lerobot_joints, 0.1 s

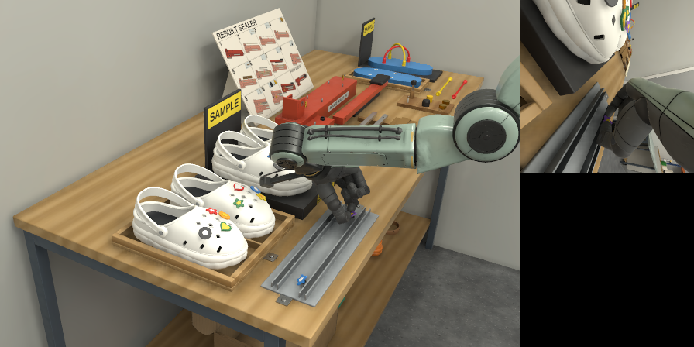R joints -18 26 55 -39 -112 81, 518 18 -1, -51 -14 -85, 22 -98 4, 4, tips 23 38 128, 24 70 131, 8 52 82, -14 50 72. Torso joints 771. Base. Camera 76 963 644, 52 -71 -47, -80 -60 2
{"j1.pos": -18.1, "j2.pos": 25.6, "j3.pos": 55.1, "j4.pos": -38.7, "j5.pos": -111.9, "j6.pos": 80.6, "grip.pos": 4, "thumb_x.pos": 22.7, "thumb_y.pos": 37.8, "thumb_z.pos": 128.1, "index_x.pos": 24.2, "index_y.pos": 69.7, "index_z.pos": 131.0, "middle_x.pos": 7.9, "middle_y.pos": 52.4, "middle_z.pos": 81.8, "ring_x.pos": -13.5, "ring_y.pos": 49.5, "ring_z.pos": 72.5, "t1.pos": 771.5, "forward.pos": 0.0, "left.pos": 0.0, "turn_left.pos": 0.0}

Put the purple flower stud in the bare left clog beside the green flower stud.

{"j1.pos": -19.5, "j2.pos": 25.4, "j3.pos": 58.8, "j4.pos": -39.2, "j5.pos": -113.5, "j6.pos": 81.1, "grip.pos": 1, "thumb_x.pos": 21.9, "thumb_y.pos": 38.8, "thumb_z.pos": 128.1, "index_x.pos": 25.1, "index_y.pos": 67.8, "index_z.pos": 129.4, "middle_x.pos": 7.9, "middle_y.pos": 52.4, "middle_z.pos": 81.7, "ring_x.pos": -13.5, "ring_y.pos": 49.5, "ring_z.pos": 72.0, "t1.pos": 771.5, "forward.pos": 0.0, "left.pos": 0.0, "turn_left.pos": 0.0}
